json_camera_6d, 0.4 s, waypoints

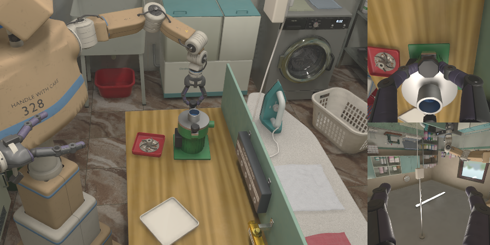R -296 18 917, 66 -39 64, -74 -48 47, 126, tips 0 -74 146, 0 74 147. L 43 -92 1741, -5 78 63, 100 1 8, 29, tips 0 23 146, 0 -23 146. Base. Camera 1226, 5 -77 -63
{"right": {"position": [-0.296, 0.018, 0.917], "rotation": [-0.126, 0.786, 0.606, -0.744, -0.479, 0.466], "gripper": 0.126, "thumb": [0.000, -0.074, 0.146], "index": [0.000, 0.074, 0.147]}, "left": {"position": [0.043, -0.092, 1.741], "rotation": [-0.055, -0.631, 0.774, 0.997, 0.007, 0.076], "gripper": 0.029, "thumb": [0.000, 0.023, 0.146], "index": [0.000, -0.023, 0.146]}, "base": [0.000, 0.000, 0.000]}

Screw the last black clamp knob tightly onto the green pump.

{"right": {"position": [-0.296, 0.018, 0.917], "rotation": [-0.124, 0.786, 0.606, -0.744, -0.478, 0.467], "gripper": 0.126, "thumb": [0.000, -0.074, 0.146], "index": [0.000, 0.074, 0.147]}, "left": {"position": [0.043, -0.091, 1.740], "rotation": [0.761, -0.380, 0.526, 0.647, 0.506, -0.571], "gripper": 0.014, "thumb": [0.000, 0.003, 0.138], "index": [0.000, 0.005, 0.134]}, "base": [0.000, 0.000, 0.000]}
